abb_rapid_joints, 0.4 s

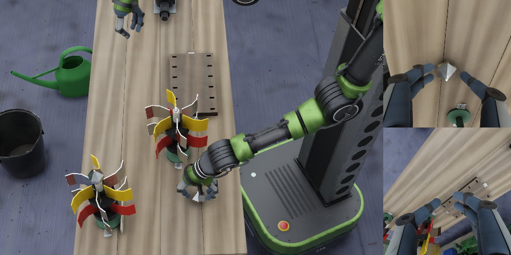R joints 29 14 93 35 -87 127, 544 -401 267, -4 6 -100, -86 -50 0, 23, tips 0 -21 145, 12 20 147, -12 20 147. L joints -9 9 61 15 -31 158, 543 129 39, -1 0 -100, 93 -36 0, 49, tips 0 33 145, 12 -33 147, -12 -33 147. Torso joints 840. Base. Camera 873 844 1543, -23 -52 -82, -91 41 -1
T_ROB_R: MoveAbsJ [29.2,14.1,92.7,35.4,-87.1,126.5], vmax, fine, tool0;
T_ROB_R: g_MoveTo 23.4;
T_ROB_R: Set_thumb [0.0,-20.8,145.3];
T_ROB_R: Set_index [11.5,19.5,146.5];
T_ROB_R: Set_middle [-11.5,19.9,146.8];
T_ROB_L: MoveAbsJ [-9.4,8.5,61.2,15.0,-31.3,158.1], vmax, fine, tool0;
T_ROB_L: g_MoveTo 49.0;
T_ROB_L: Set_thumb [0.0,33.2,145.5];
T_ROB_L: Set_index [11.5,-32.7,146.8];
T_ROB_L: Set_middle [-11.5,-33.0,147.0];
Set_torso [840.4];
Set_base [0.0,0.0,0.0];

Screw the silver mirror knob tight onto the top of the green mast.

T_ROB_R: g_MoveTo 23.8;
T_ROB_R: Set_thumb [0.0,-21.4,145.3];
T_ROB_R: Set_index [11.5,20.0,146.2];
T_ROB_R: Set_middle [-11.5,20.5,146.8];
T_ROB_L: MoveAbsJ [-9.4,9.7,57.3,16.3,-28.6,156.7], vmax, fine, tool0;
T_ROB_L: g_MoveTo 33.8;
T_ROB_L: Set_thumb [0.0,25.3,145.5];
T_ROB_L: Set_index [11.5,-24.4,146.9];
T_ROB_L: Set_middle [-11.5,-23.8,147.0];
Set_base [-0.1,-0.1,0.0];
